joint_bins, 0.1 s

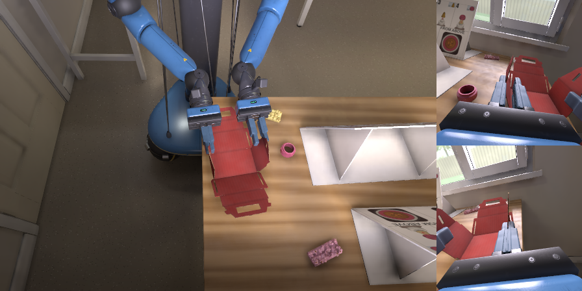R joints -47 -8 87 -95 -36 -79, 495 38 58, 98 19 -11, 19 -98 0, 1. L joints -24 -24 101 -99 -34 -76, 471 181 69, 98 18 -10, 18 -98 0, 18. Torso joints 680. Base. Camera 819 20 746, -44 6 -90, 1 100 6

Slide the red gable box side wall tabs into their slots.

128 128 128 128 128 128 0 125 129 127 130 125 127 33 128 128 128 128
